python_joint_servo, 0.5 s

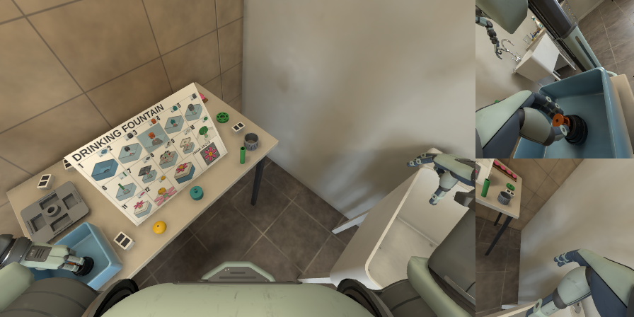R joints 144 11 -75 128 -66 -2 -47, 341 -445 260, 0 0 -100, 100 0 0, 81, tips 13 -11 103, 20 89 104, 5 90 105, -8 34 56. L joints 139 58 -53 100 -25 -51 -148, 179 464 63, -6 -5 -100, -1 100 -4, 15, tips 13 -25 104, 20 -52 105, 5 -54 105, -9 -36 47. Torso joints 782. Base. Head 0 57. Camera 123 1 702, 54 0 -84, 0 -100 0
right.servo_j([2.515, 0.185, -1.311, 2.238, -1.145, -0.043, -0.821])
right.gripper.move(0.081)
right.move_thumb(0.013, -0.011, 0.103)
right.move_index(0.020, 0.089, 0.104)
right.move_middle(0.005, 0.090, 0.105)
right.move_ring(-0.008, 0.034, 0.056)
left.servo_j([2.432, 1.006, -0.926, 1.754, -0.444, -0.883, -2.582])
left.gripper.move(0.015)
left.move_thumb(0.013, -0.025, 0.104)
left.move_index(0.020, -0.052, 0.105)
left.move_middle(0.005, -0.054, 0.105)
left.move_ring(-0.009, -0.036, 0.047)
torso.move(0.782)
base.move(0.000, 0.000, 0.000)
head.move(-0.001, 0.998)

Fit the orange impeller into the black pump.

right.servo_j([2.515, 0.183, -1.310, 2.239, -1.145, -0.043, -0.820])
right.move_thumb(0.013, -0.010, 0.103)
right.move_index(0.019, 0.089, 0.104)
right.move_ring(-0.009, 0.034, 0.056)
left.servo_j([2.414, 1.019, -0.905, 1.740, -0.437, -0.880, -2.584])
left.gripper.move(0.001)
left.move_thumb(0.014, -0.040, 0.099)
left.move_index(0.019, -0.046, 0.103)
left.move_middle(0.005, -0.046, 0.102)
head.move(-0.003, 0.997)
